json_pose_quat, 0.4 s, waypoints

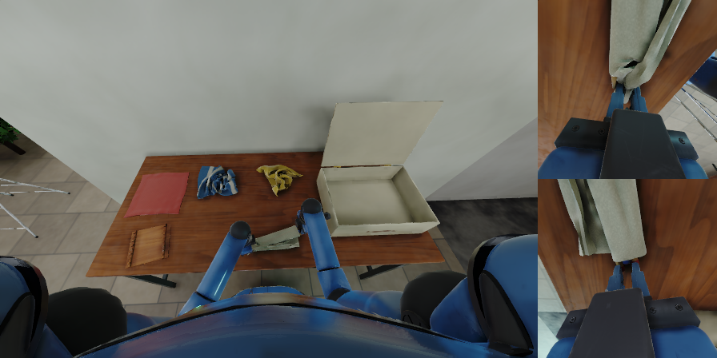R 419 -181 29, 0 0 -100, 97 24 0, 18. L 344 89 16, 0 -1 -100, -97 -24 0, 16. Base. Camera 104 -3 874, 60 -2 -80, -4 -100 0
{"right": {"position": [0.419, -0.181, 0.029], "rotation": [0.001, -0.616, -0.788, 0.001], "gripper": 0.018}, "left": {"position": [0.344, 0.089, 0.016], "rotation": [0.001, 0.788, -0.615, 0.003], "gripper": 0.016}, "base": [0.000, 0.000, 0.000]}

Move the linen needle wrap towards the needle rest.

{"left": {"position": [0.342, 0.089, 0.013], "rotation": [0.001, 0.789, -0.615, 0.000], "gripper": 0.009}}
